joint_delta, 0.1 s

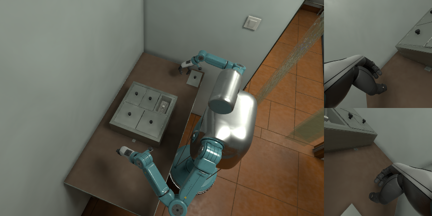R joints -28 58 34 107 74 -59 -15, 365 -498 120, -4 3 -100, 98 19 -3, 30, tips 15 24 124, 22 69 126, 4 69 125. L joints 17 58 -9 123 44 -65 27, 491 332 208, 20 -3 -98, -97 14 -21, 28, tips 15 -25 125, 22 -69 125, 4 -69 126. Torso joints 333. Base. Camera 227 656 1426, 12 -50 -86, -93 -35 7

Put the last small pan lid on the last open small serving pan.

R434442592467555483353501t500500500i500499500m500500500 L502499498500499498500501t500500500i500499500 B500500500
